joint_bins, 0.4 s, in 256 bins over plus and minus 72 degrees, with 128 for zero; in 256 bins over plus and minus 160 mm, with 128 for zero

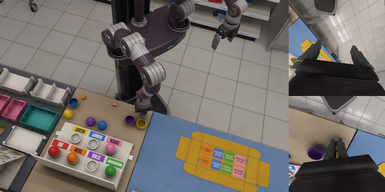R joints 0 63 20 116 -1 -20 24, 304 -187 34, -1 1 -100, 38 93 0, 13. L joints 14 -4 9 122 0 53 -15, 325 257 423, 0 0 -100, 0 100 0, 94. Torso joints 846. Base. Camera 850 -556 1405, -41 28 -87, 52 85 3

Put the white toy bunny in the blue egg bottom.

145 112 133 146 128 121 109 21 128 128 128 128 128 128 128 255 128 128 128 128
